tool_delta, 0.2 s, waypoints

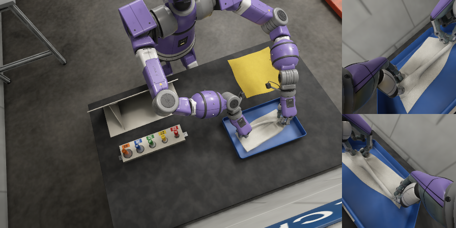R 247 1066 327, 2 100 -2, 59 -3 -81, 0, tips 18 45 122, 24 58 126, 6 51 123, -10 43 56. L 446 1070 389, 2 99 -15, -13 15 98, 16, tips 15 -32 124, 23 -64 126, 6 -63 125, -10 -40 66. Base. Camera 1092, -9 92 38, 100 10 0

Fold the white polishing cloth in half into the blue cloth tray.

R500500500t499509497i498490496m499496498r500500500 L500501502500500500504t500504501i500500500m500500500r500500500
